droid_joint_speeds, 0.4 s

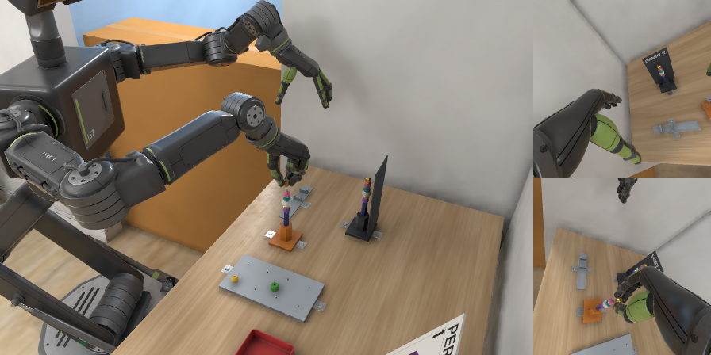R joints 93 38 -80 87 -97 65 -168, 581 -115 958, 1 0 -100, 79 62 0, 5, tips 15 36 124, 23 56 125, 5 56 125, -10 43 56, -22 42 51. L joints 91 23 -61 82 56 -97 48, 597 107 1046, 0 0 -100, -100 0 0, 96, tips 15 12 123, 21 -106 124, 4 -106 125, -13 -107 122, -28 -104 102. Torso joints 323. Base. Camera 660 -936 1515, -12 82 -56, 99 14 -1

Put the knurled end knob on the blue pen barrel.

[-0.03, 0.00, 0.01, -0.01, 0.02, -0.04, -0.03, 1.00, 0.000, 0.000, 0.000, 0.000, 0.000, 0.000, 0.000, 0.000, 0.000, 0.000, 0.000, 0.000, 0.000, 0.000, 0.000, 0.00, 0.00, 0.00, 0.00, 0.00, 0.00, 0.00, 0.00, 0.000, 0.000, 0.000, 0.000, 0.000, 0.000, 0.000, 0.000, 0.000, 0.000, 0.000, 0.000, 0.000, 0.000, 0.000, 0.000, 0.000, 0.000, 0.000]
